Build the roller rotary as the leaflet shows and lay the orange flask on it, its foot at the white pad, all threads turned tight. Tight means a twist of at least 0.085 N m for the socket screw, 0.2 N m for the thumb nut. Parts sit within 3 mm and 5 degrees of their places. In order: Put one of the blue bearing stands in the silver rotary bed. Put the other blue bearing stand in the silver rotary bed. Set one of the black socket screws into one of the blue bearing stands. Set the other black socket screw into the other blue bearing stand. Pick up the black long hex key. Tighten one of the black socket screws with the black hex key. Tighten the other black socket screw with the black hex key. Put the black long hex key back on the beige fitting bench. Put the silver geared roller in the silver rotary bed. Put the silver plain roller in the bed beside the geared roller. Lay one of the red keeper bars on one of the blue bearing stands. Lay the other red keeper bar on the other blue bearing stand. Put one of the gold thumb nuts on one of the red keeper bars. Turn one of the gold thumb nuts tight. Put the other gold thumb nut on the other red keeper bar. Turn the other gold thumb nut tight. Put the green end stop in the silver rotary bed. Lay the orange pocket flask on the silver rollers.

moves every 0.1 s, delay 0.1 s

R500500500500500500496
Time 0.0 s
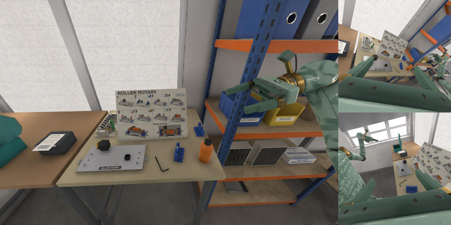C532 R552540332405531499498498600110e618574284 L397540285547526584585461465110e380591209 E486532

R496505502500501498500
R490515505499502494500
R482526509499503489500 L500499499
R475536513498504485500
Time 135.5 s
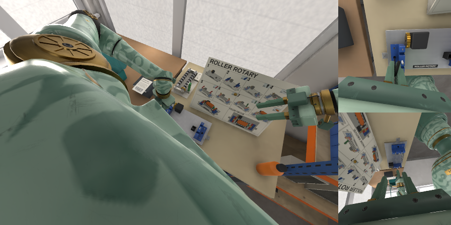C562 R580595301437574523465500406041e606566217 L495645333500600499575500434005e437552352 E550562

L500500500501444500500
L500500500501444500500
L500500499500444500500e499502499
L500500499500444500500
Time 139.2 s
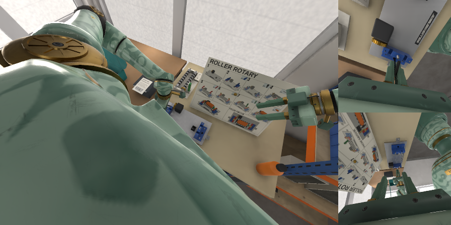C562 R580595301437574523465500406041e606566217 L496647333499600500455499411005e441550354 E550562

L498503500500555500500e507492504
L499503500501555500500
L500502501501550501500e506498502
L501498501500529501500
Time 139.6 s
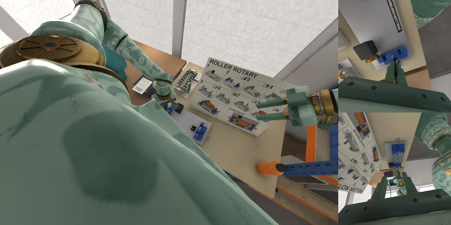C562 R580595301437574523465500406041e606566217 L496647333500600500404501473005e443547356 E550562

L500495501500503500500
L499495500500475500500
L499497499500455500500
L499499500500446500500
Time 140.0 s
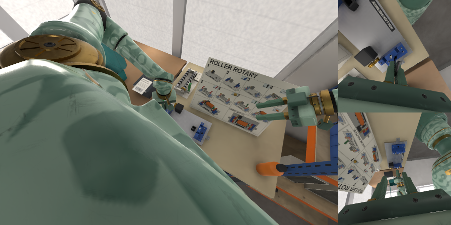C562 R580595301437574523465499406041e606566217 L496646333500600500402500480005e443547355 E550562

L499500500500444500500
L499500500501444500500
L499500500501445500500e497502499
L500499500500445500500
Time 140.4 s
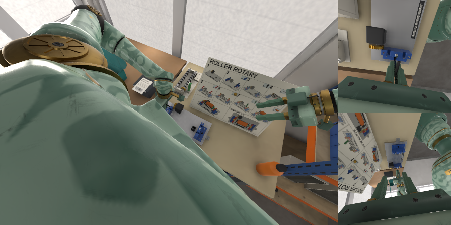C562 R580595301437574523465500406041e606566217 L496646333499600500449500414005e440550354 E550562

L500499500500444500500
L499500499500444500500
L499500499501444500500
L500500499501444500500
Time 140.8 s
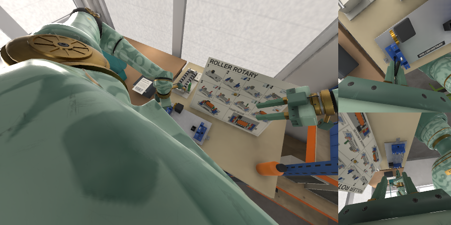C562 R580595301437574523465500406041e606566217 L495646333499600499531500405005e438551353 E550562

L500500499500444500500
L500500500500444500500e498501499
L500500500500444500500
L500499499501444500500
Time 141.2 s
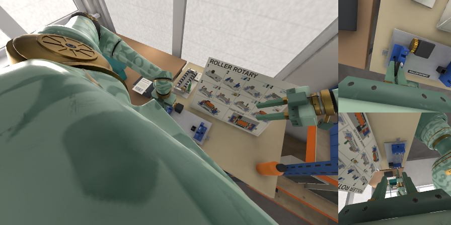C562 R580595301437574523465500406041e606566217 L495646333500600499592500461005e436553352 E550562

L499500499501444500500
L500500500500445500500
L500500500500445500500
L500500500500444500500
